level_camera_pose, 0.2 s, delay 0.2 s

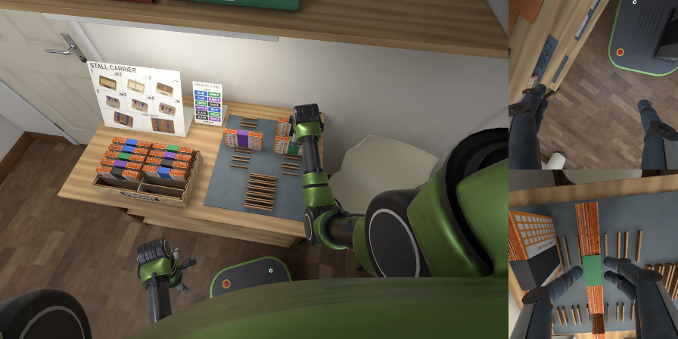R 177 781 557, 0 100 0, -15 0 -99, 30, tips 0 -24 146, 12 23 147, -12 23 147. L -278 918 59, -6 98 16, 35 17 -92, 126, tips 0 75 145, 12 -74 147, -12 -74 147. Base. Head -15 62. Camera 904, 0 89 47, 100 0 0
R544695389500600500485500401030t500500500i500500500m500500500 L431729265494598516535517408126t500500500i500500500m500500500 B500500500 E500500

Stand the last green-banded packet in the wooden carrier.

R544697389500600500485500401030
